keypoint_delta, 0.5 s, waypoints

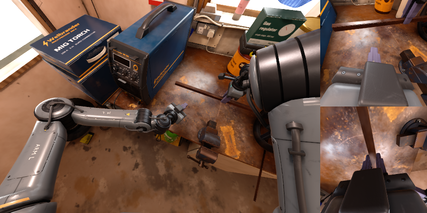R 365 519 311, 0 100 0, -41 0 -91, 18. L 136 527 274, 64 42 64, 68 8 -73, 0. Base. Camera 681, 0 89 46, 100 0 0

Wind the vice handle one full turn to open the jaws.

R502578500490500484506500516 L500500500 B500500500
